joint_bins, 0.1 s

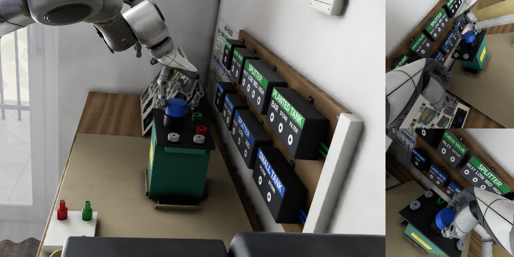R joints 117 46 -102 113 74 -59 90, 649 1 269, -1 0 -100, 99 16 -1, 49, tips 13 18 134, 26 83 136, 7 83 136, -11 45 61. L joints 106 88 -87 124 102 -58 25, 571 271 315, -8 5 -100, -82 57 9, 44, tips 14 -21 134, 26 -81 136, 6 -80 135, -11 -44 71. Torso joints 655. Base. Camera 516 -941 623, 18 90 -40, 98 -13 14

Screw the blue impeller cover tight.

132 117 128 120 141 106 161 84 128 128 128 128 128 128 128 128 128 128 128 128 128 128 128 128 128 128 128 108 128 128 128 128 128 128 128 128 128 128 128 128 128 128 128 128
